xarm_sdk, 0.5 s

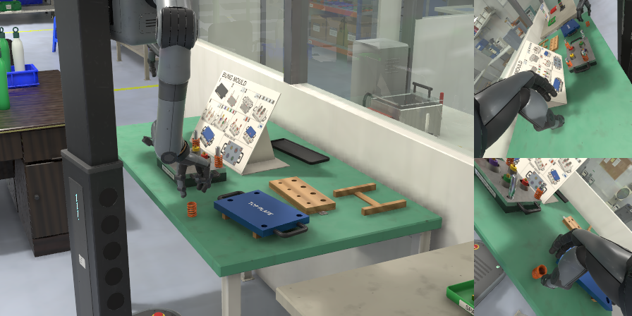R 71 -281 82, 0 0 -100, 99 16 0, 49, tips 17 14 124, 26 79 125, 6 80 125, -13 40 66. L 357 423 254, -1 1 -100, -25 97 1, 43, tips 17 -17 124, 26 -76 125, 6 -76 125, -13 -40 66. Base. Camera -883 -1887 828, 54 78 -33, 82 -57 -1
right.set_servo_cartesian([70.7, -280.6, 81.7, 179.9, -0.3, 99.3])
right.set_gripper_position(436)
right.move_thumb(17.1, 13.7, 123.9)
right.move_index(26.5, 79.0, 124.6)
right.move_middle(5.6, 80.0, 124.8)
right.move_ring(-13.1, 40.2, 66.5)
left.set_servo_cartesian([357.4, 422.7, 253.7, 179.2, -0.4, -165.6])
left.set_gripper_position(379)
left.move_thumb(17.2, -17.0, 123.6)
left.move_index(26.2, -76.1, 124.5)
left.move_middle(5.6, -76.4, 124.7)
left.move_ring(-13.1, -40.3, 66.4)
base.move(0.0, 0.0, 0.0)

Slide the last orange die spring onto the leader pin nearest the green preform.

right.set_servo_cartesian([70.2, -281.0, 75.2, 180.3, 0.1, 98.4])
right.set_gripper_position(433)
right.move_thumb(17.3, 13.7, 123.8)
right.move_index(26.2, 79.2, 124.6)
right.move_ring(-13.2, 40.2, 66.0)
left.set_servo_cartesian([358.2, 422.8, 253.5, 179.1, -0.5, -165.6])
left.set_gripper_position(383)
left.move_thumb(17.3, -16.8, 123.4)
left.move_index(26.3, -75.9, 124.9)
left.move_middle(5.6, -76.2, 124.6)
left.move_ring(-13.3, -40.3, 66.1)
